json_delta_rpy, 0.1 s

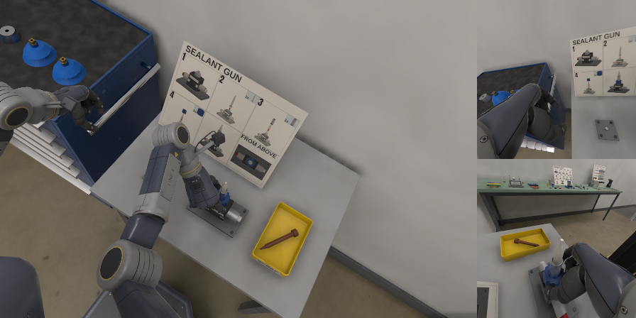R 473 -35 119, 34 -33 -88, -70 -71 0, 32, tips 16 14 124, 14 77 125, 7 45 63, -10 43 56, -22 42 51. L 434 326 240, 15 -31 -94, -91 -42 -1, 21, tips 15 -22 124, 15 -73 125, 6 -43 74, -10 -40 66, -21 -39 59. Base. Camera 174 -118 959, 45 11 -88, 50 -85 15

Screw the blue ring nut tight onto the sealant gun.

{"right": {"position": {"x": 0.4, "y": 0.1, "z": -0.2}, "grip": 0.39, "middle": {"middle_x": 0.0, "middle_y": -0.6, "middle_z": 2.7}, "ring": {"ring_x": 0.5, "ring_y": -1.1, "ring_z": 1.7}, "little": {"little_x": 0.5, "little_y": -1.1, "little_z": 1.6}}, "left": {"position": {"x": 0.4, "y": 0.1, "z": -0.2}}}
